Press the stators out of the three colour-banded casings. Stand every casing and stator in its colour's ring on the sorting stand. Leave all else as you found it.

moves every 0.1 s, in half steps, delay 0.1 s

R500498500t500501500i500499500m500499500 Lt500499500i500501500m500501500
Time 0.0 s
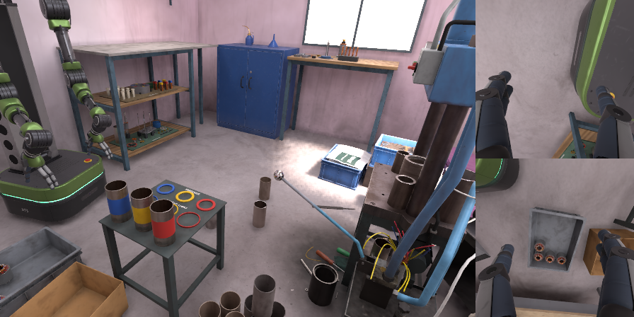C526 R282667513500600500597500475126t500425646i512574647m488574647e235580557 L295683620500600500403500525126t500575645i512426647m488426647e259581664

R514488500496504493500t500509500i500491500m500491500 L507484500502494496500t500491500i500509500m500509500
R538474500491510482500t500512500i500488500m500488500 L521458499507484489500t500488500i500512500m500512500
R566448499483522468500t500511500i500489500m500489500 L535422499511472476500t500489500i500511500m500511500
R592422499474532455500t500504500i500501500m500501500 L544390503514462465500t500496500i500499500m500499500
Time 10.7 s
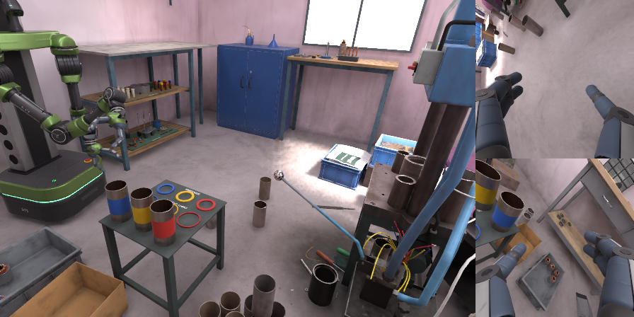C526 R359612518484532407433427487090t500446646i512553647m488553647e285628570 L314693611572568491435564459099t500559646i512442647m488442647e235656691

R497554499e502554499 L500554500e502556499
R499556498e500556500 L500556500e500556500
R500554500e502556499 L500554500e500556500
R500554500e502556499 L500554500e500556500
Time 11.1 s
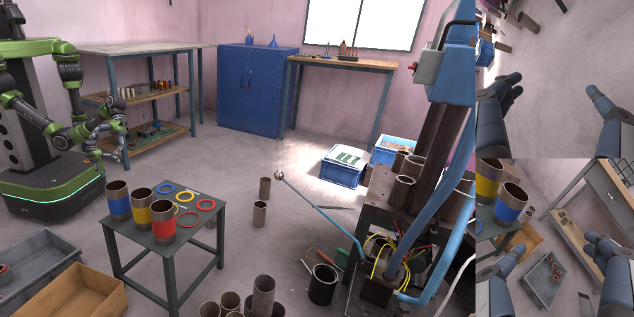C526 R359620518484532407433427487090t500446646i512553647m488553647e285637570 L314701611572568491435564459099t500559646i512442647m488442647e235665691

R498552501e502554499 L499554498e500556500
R498550501e502554499 L497550499e502556499
R498544501e504552500 L497546499e502556499
R498536501e504544500 L500536500e501550497
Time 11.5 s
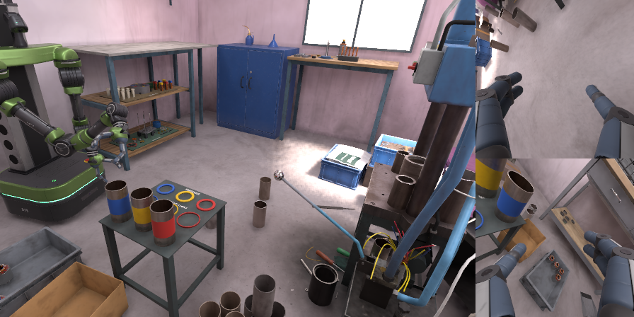C526 R359629518484532407433427487090t500446646i512553647m488553647e285646570 L314711611572568491435564459099t500559646i512442647m488442647e235674691

R498528501e504534500 L500528500e501538497
R500518500e502522499 L500518500e501524497
hold
R499504498 L500506500
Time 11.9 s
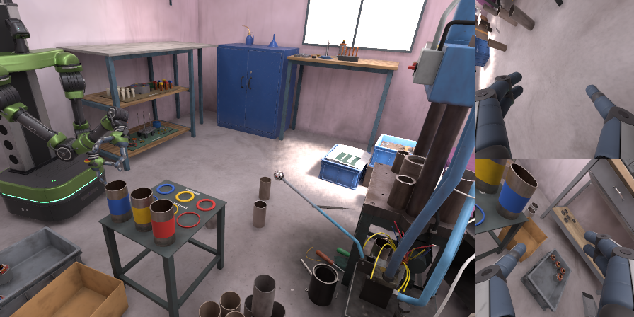C526 R359634518484532407433427487090t500446646i512553647m488553647e286652570 L314715611572569491435564459099t500559646i512442647m488442647e235681691

L500502500
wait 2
R498500501
B503500502
B509500505
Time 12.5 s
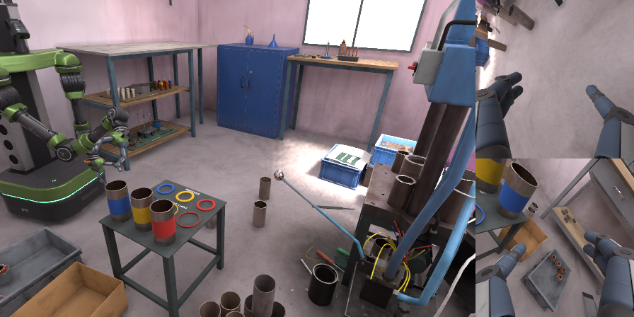C526 R359634518484532407433427487090t500446646i512553647m488553647e286652569 L314715611572569491435564459099t500559646i512442647m488442647e235681691

B516501510
B522502514
B528502518
B535502521
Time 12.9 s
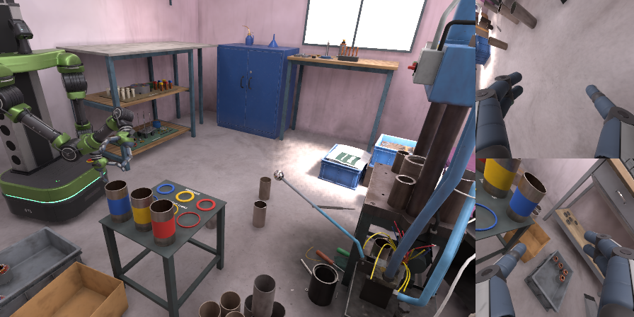C526 R366634520486532406433427485090t500446646i512553647m488553647e293653570 L319715612573568493435564458099t500559646i512442647m488442647e239681690

B541503525
B546504529
B550504532
B555504535
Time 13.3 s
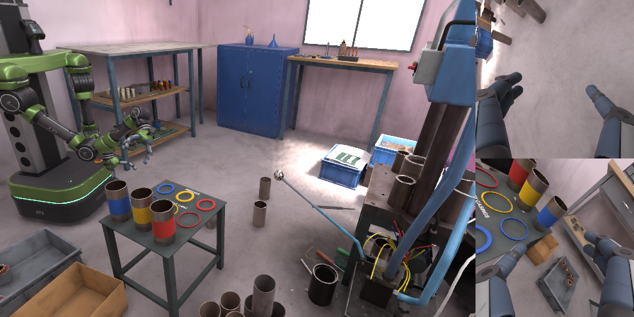C526 R388634528492532406434427481090t500446646i512553647m488553647e313653574 L335716616573569497438564454099t500559646i512442647m488442647e251681690

B560505537
B564506540
B567506542
B569506544
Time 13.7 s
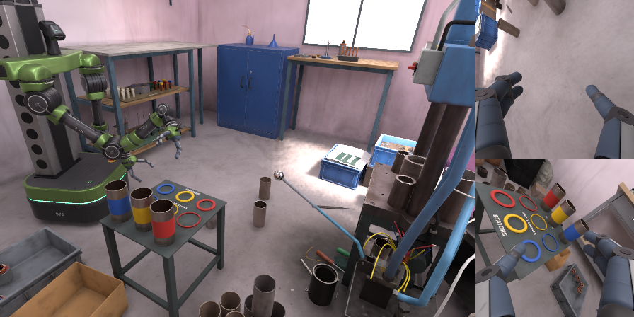C526 R421634543502532405436427474090t500446646i512553647m488553647e343653581 L359716626573568505443564448099t500559646i512442647m488442647e269681690

B572507545
B574507546
B575507547
B575507548
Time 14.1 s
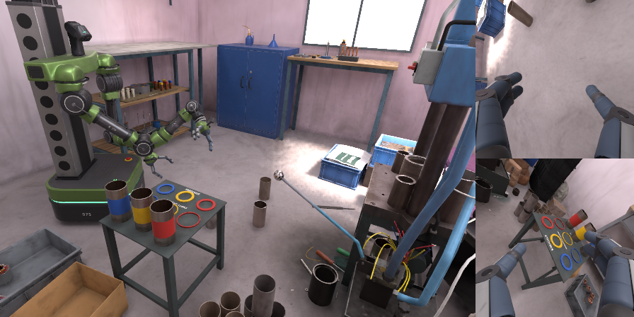C526 R460634567514532406440427466090t500446646i512553647m488553647e378653595 L387715641571568514451564441099t500559646i512442647m488442647e290681693

B575507548
B575507547
B574507546
B573507546
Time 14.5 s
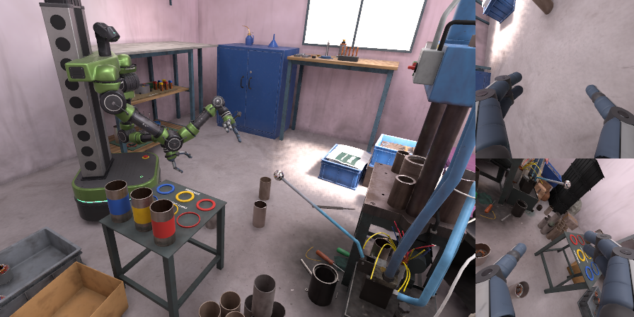C526 R498634598527532409445427458090t500446646i512553647m488553647e413653614 L416716661569569524459564435099t500559646i512442647m488442647e312681699

B570507545
B567506543
B564505540
B561505538
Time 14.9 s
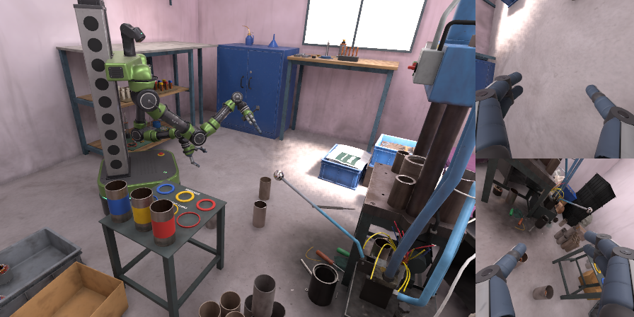C526 R533634637540532414452427451090t500446646i512553647m488553647e443653637 L442716687564569534469564429099t500559646i512442647m488442647e331681708

B556505535
B551504532
B546503529
B541503526
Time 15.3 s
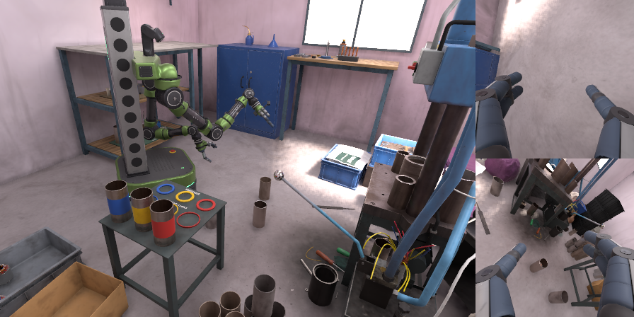C526 R554634667549532419458427446090t500446646i512553647m488553647e465653658 L459716707560569541477564426099t500559646i512442647m488442647e347681716

B536503522
B530502518
B523501515
B516501511
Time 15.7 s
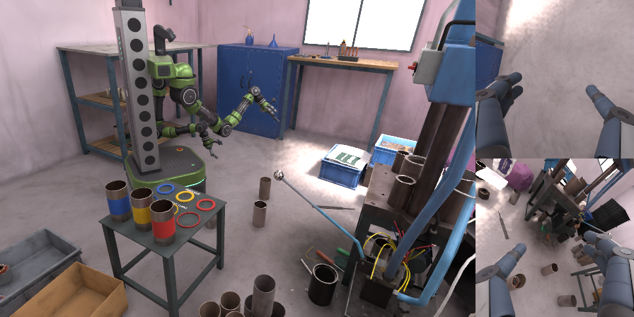C526 R566634687554532422461427443090t500446646i512553647m488553647e477653672 L469716721558569544482564425099t500559646i512442647m488442647e356681723

B510501506
hold
hold
hold
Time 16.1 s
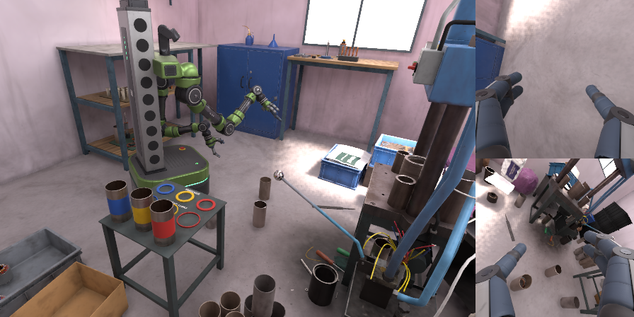C526 R569634694556532423463427442090t500446646i512553647m488553647e481653677 L471716726557569546484564425099t500559646i512442647m488442647e358681725

hold
hold
hold
R499502498498498501500
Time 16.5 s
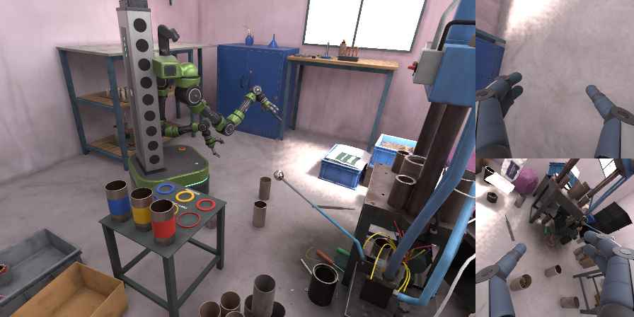C526 R569634694556532423463427442090t500446646i512553647m488553647e481653677 L471716726557569546484564425099t500559646i512442647m488442647e358681725

R496524490491492508500
R494554480481484514500
R494590461467472526500
R494616445453464534500
